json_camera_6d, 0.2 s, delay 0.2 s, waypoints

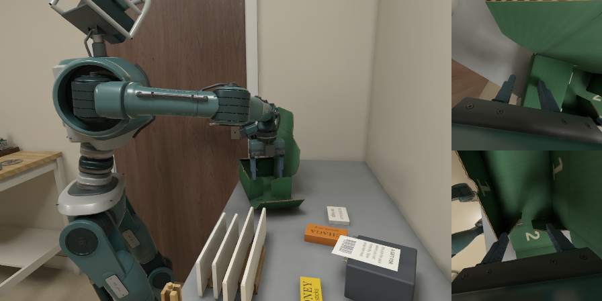R 139 82 1005, 5 97 25, 99 -7 10, 79. L 129 4 1210, 33 90 28, 12 25 -96, 46. Base. Camera 434, -4 -96 -26
{"right": {"position": [0.139, 0.082, 1.005], "rotation": [-0.115, -0.245, 0.963, 0.992, -0.074, 0.100], "gripper": 0.079}, "left": {"position": [0.129, 0.004, 1.210], "rotation": [0.936, -0.351, 0.021, 0.116, 0.252, -0.961], "gripper": 0.046}, "base": [0.000, 0.000, 0.000]}

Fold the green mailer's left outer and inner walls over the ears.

{"right": {"position": [0.139, 0.093, 1.009], "rotation": [-0.119, -0.248, 0.961, 0.992, -0.067, 0.105], "gripper": 0.079}, "left": {"position": [0.140, 0.048, 1.195], "rotation": [0.922, -0.388, 0.009, 0.115, 0.251, -0.961], "gripper": 0.046}, "base": [0.000, 0.000, 0.000]}
